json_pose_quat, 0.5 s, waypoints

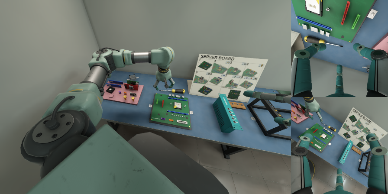R 456 -131 372, 60 54 -60, 60 -79 -11, 142, tips 0 -82 147, 71 41 147, -71 41 147. L 559 264 133, 28 5 -96, -92 29 -25, 80, tips 0 48 147, 41 -24 146, -42 -24 147. Base. Head 38 48. Camera 88 48 574, 52 41 -75, 61 -79 0
{"right": {"position": [0.456, -0.131, 0.372], "rotation": [0.189, -0.855, -0.262, -0.406], "gripper": 0.142, "thumb": [0.000, -0.082, 0.147], "index": [0.071, 0.041, 0.147], "middle": [-0.071, 0.041, 0.147]}, "left": {"position": [0.559, 0.264, 0.133], "rotation": [0.129, -0.591, 0.793, -0.064], "gripper": 0.080, "thumb": [0.000, 0.048, 0.147], "index": [0.041, -0.024, 0.146], "middle": [-0.042, -0.024, 0.147]}, "base": [0.000, 0.000, 0.000], "head": [0.659, 0.841]}

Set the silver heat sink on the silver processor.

{"right": {"rotation": [0.188, -0.855, -0.262, -0.407]}, "left": {"position": [0.574, 0.379, 0.133], "rotation": [0.325, -0.283, 0.898, 0.094]}, "base": [0.000, 0.000, -0.001]}
